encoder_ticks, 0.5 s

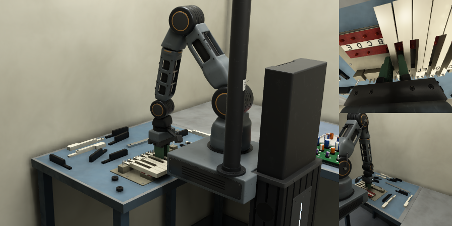R joints -11 29 141 -2 9 13, 332 54 44, 0 0 -100, 0 100 0, 17. Torso joints 589. Base. Camera -786 1279 735, 63 -71 -30, -75 -67 2
1917,2382,3653,2027,2156,2198,17,589,0,0,2048

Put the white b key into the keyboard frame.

1904,2372,3498,2041,2318,1971,26,589,0,0,2048
